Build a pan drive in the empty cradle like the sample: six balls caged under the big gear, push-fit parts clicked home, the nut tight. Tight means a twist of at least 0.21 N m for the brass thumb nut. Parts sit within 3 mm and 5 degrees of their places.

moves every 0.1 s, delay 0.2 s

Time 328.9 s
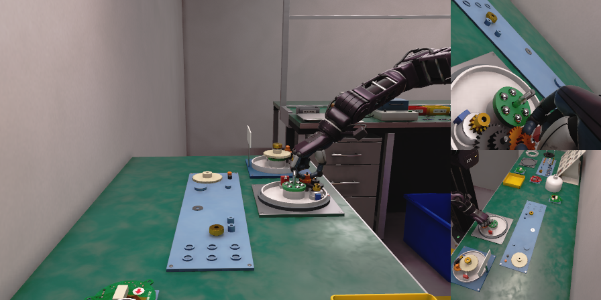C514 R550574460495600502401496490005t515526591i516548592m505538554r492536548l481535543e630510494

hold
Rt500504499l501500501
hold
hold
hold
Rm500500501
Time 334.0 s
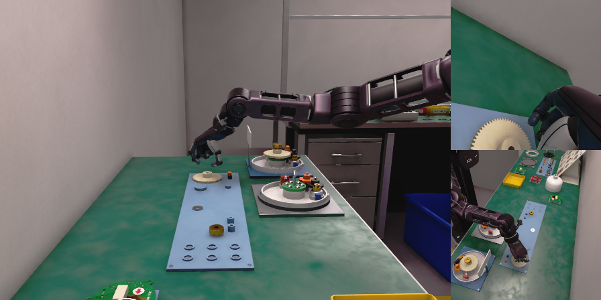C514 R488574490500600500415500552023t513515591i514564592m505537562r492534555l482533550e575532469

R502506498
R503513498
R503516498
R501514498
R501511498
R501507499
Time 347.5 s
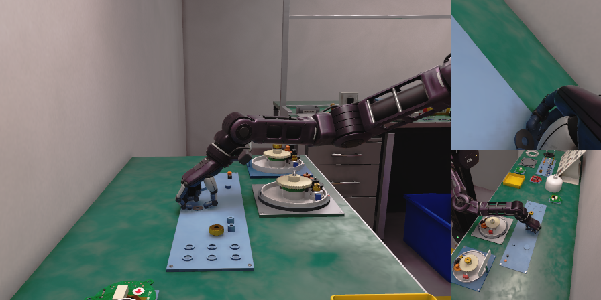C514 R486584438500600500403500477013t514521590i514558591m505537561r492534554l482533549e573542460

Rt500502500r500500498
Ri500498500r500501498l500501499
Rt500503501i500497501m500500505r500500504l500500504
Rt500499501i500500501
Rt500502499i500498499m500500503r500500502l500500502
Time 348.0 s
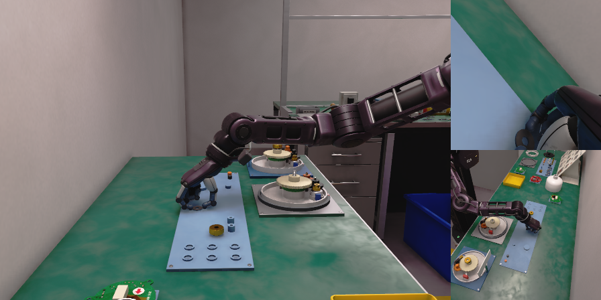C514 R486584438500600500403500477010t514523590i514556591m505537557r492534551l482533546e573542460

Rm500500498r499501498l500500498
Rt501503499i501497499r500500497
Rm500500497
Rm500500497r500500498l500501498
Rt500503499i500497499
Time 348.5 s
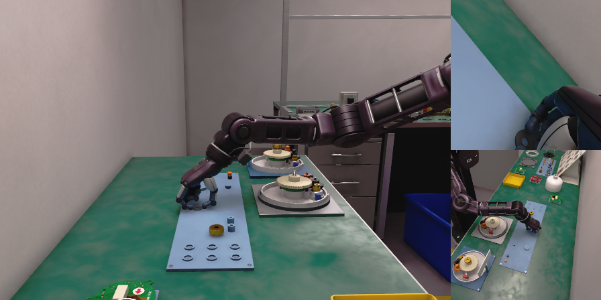C514 R486584438500600500403500477010t514523590i515555591m505537559r492534552l482533548e573542460

R501498499
R502491500
R505481501
R516471503e510490519
R528466506
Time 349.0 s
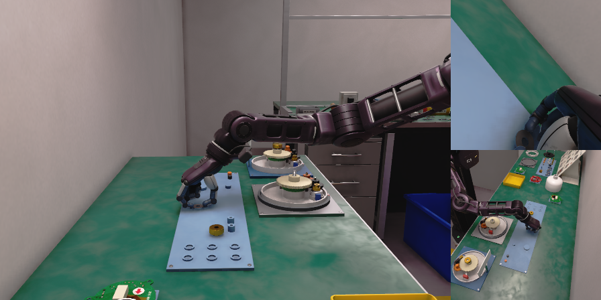C514 R486582439500600500403500477010t514523590i515555591m505537557r492534551l482534546e573541461

R542469510
R550475512
R556481513500500499500
R557486514
R558490514
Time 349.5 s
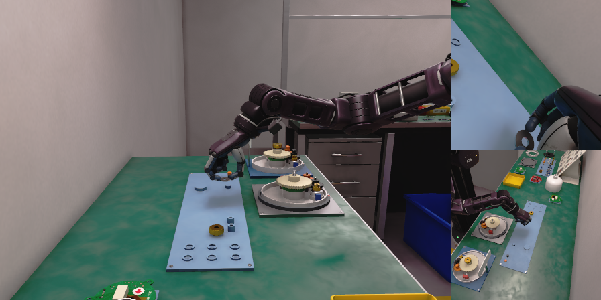C514 R504568443499600500403499477010t514523590i515555591m505537557r492534551l482534546e585537474

R558493514
R555496513
R552498512
R540502509
R527504506
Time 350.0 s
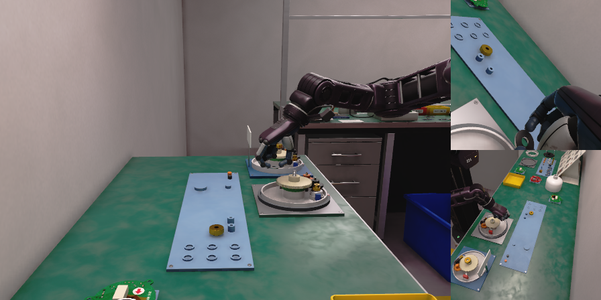C514 R532564450499600500403500477010t514523590i515555591m505537557r492534551l482534546e610529488

R513504502
hold
hold
R500500500
hold
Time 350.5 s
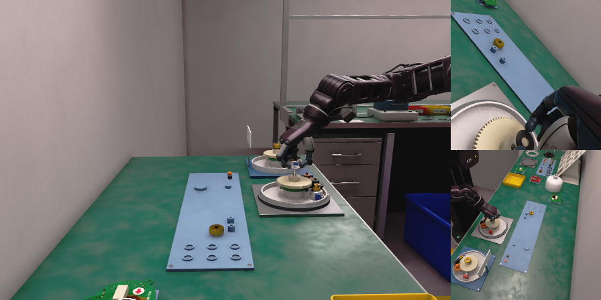C514 R541565453500600500403500477010t514523590i515555591m505537557r492534551l482534546e622521492

hold
hold
hold
R499500499
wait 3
R500500499
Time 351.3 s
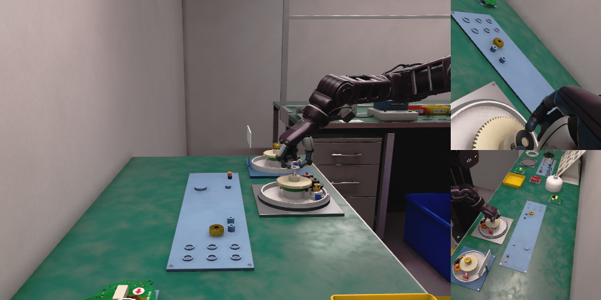C514 R541565453500600500403500477010t514523590i515555591m505537557r492534551l482534546e622521492

R500502499501500501500
R500504498501500502500
R500505498
R500505499
R500505500
R500506499
R499506499
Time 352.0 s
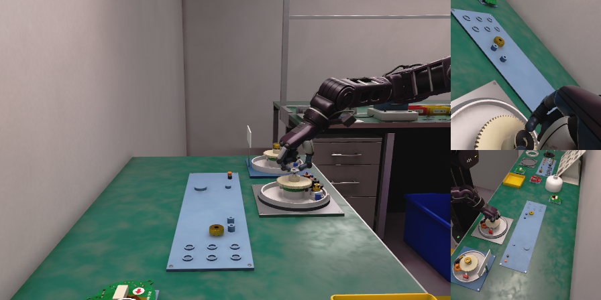C514 R541567453498600501403499477010t514523590i515555591m505537557r492534551l482534546e622521492

R499506499
R500506499
R500505499
R500500499
hold
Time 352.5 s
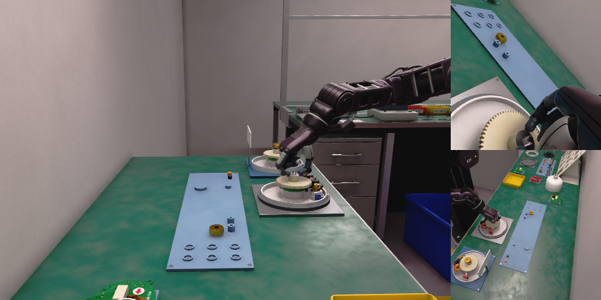C514 R541570453498600501403499477010t514523590i515555591m505537557r492534551l482534546e622522492

hold
hold
hold
hold
Rr500501499
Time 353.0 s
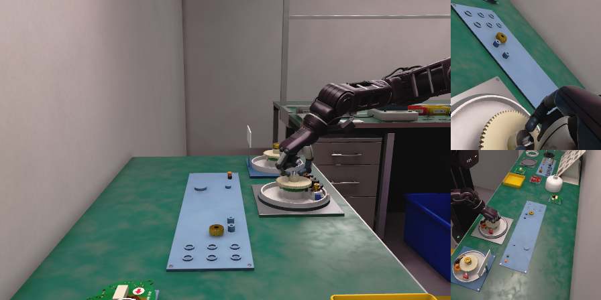C514 R541570453498600501403499477010t514523590i515555591m505537557r492534551l482534546e622522492

Rt500501500i500499500
Rt500499500i500501500r500499500
Rt500497500i500503500r500499501
Rt500496500i500504500
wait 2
Rt499499500
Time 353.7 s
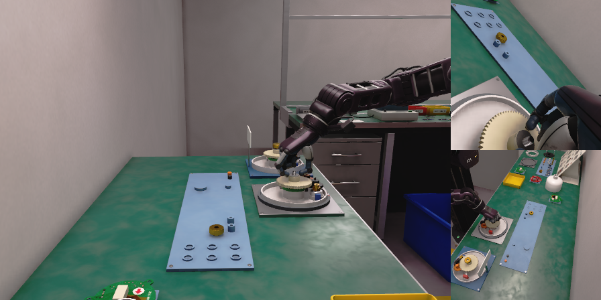C514 R541570453499600501403499477014t514520590i515558591m505537557r492534551l482534546e622522492

Rm500500503r500500502l500500501
Rm500500504r500500503
Ri499501500m500500504l500500501
Rm500500503l500500501
R500497499r500500502l500500501
R500489499l501499503
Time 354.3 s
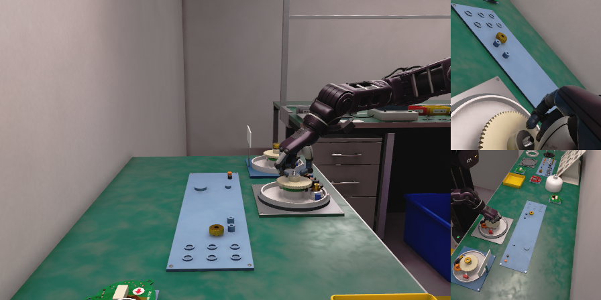C514 R541570453499600501403499477016t513519590i514559591m505537560r492534554l482534547e622522492

R497483502500502500500
R486483513500506500500l500500501
R475489524500511499500l500500501
R466495533500516499500t501503500i501497500m500500499r500500499l500500499
R462500538500518500500t501501500i500499500m500500501r499500500l500499500
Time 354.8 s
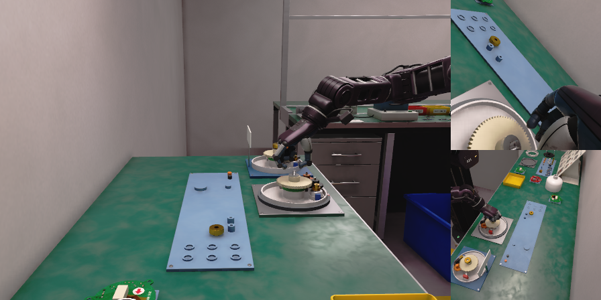C514 R539565455499600501402499481016t513519590i514560591m505536562r492534556l482533550e621521492

R460504539500519500500t500503500i500497500m500500499r500500499l500500499
R461506539500519500500t500499500i499500500m500500501r500500501l500500501
R461508539501519500500t500502500i500497500m500500499r500500499l501500500
R462511538501519500500t500499500i500499500m500500501r500500501l500500501
R465516534501518500500t500502499i500497499m500500499r500500499l500500499
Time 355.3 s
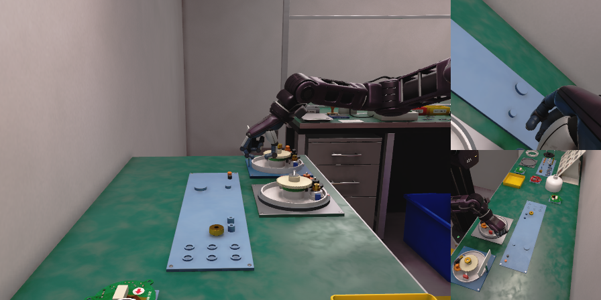C514 R519566475500600499401500513013t514521590i514557591m505536562r492534555l482533550e605531487

R471520528501516500500t500501500i500501500m500500501r500500501l500500501
R481521519501512501500
R491517509501508501500t500500501l500500501
R497510503
R500503500501502500500
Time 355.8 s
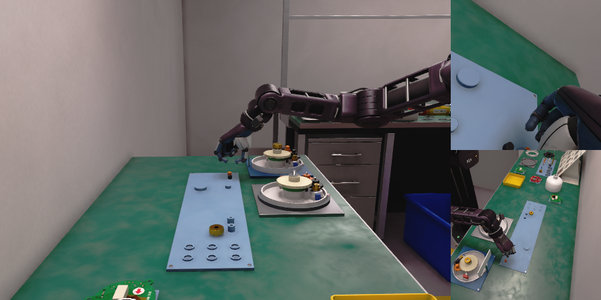C514 R505573489501600499407501537011t514523590i514556591m505536562r492534556l482533550e594535481

hold
hold
hold
hold
hold
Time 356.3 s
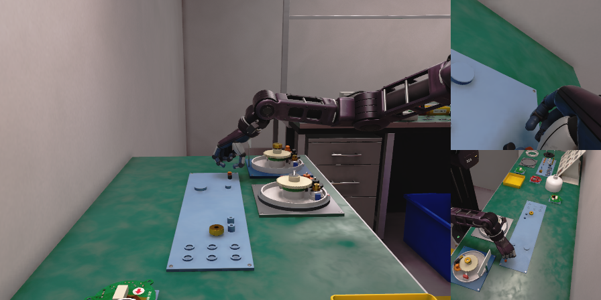C514 R504576490501600500409501541012t514522591i514557591m505536563r492534556l482533551e593536480

hold
R501499499
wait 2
R500505500
R500511501500500501500
R500515500
R501513499
R501510499
R501507499
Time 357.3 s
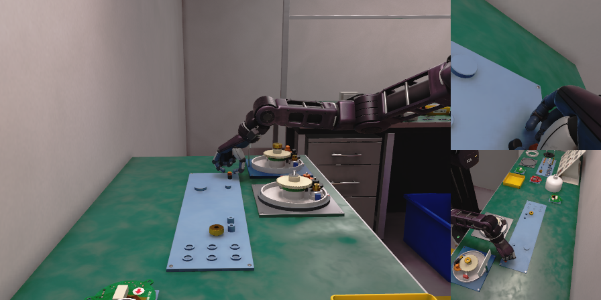C514 R504581491500600500409500541012t514522591i514557591m505536563r492534556l482533551e593537479

hold
R500500499
hold
Rt500505500i500495500
hold
hold
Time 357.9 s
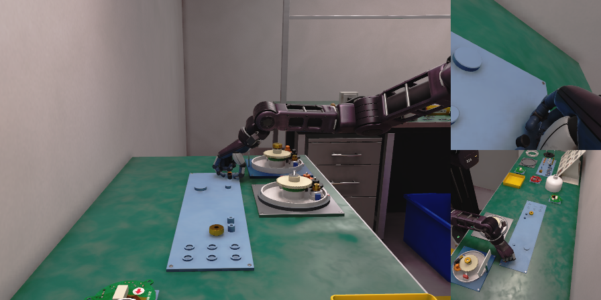C514 R504583490500600500409500541011t514523591i514557591m505536563r492534556l482533551e593539478

Rt501502500i501495500
hold
Rt500501500i500495500
Rt500498500i499500500
Rt500500499i500498499m500500499r500500499l501500499
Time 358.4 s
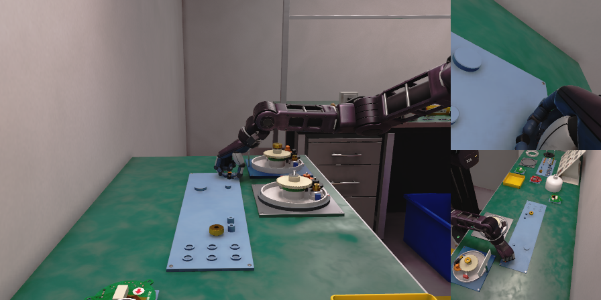C514 R504583490500600500409500541003t515527591i515549592m505536563r492534556l482533551e593539478

Rt501503497i501496497m500500497r500500497l501500498
Rt501505498i501494498
Rm500500497l501500498
Rm500500497r500500498l500500498
Rt500505499r500500498
Ri501495498m500500497r500500498l500500498
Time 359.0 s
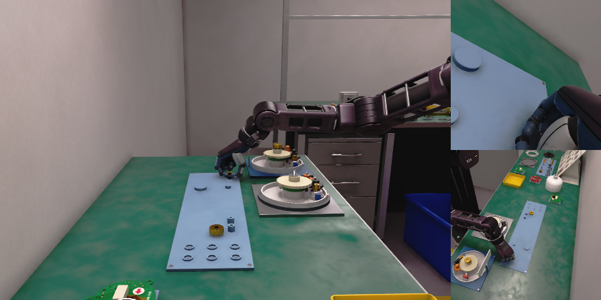C514 R504583490500600500409500541002t515527590i515547591m506536560r492534553l483533548e593539478

Rr500500498
hold
R501496499m500500498r500500498l500501498
R501491499
R500485499
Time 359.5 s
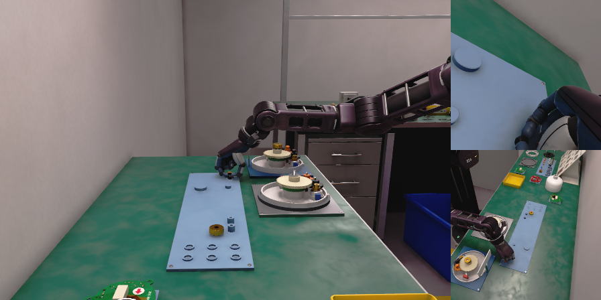C514 R504583490500600500409500541001t515528590i516547592m506537556r492533551l482533546e593539478

R500483499m500501498r500501498l500501498
R500488499
hold
hold
Rt501506497r500501499
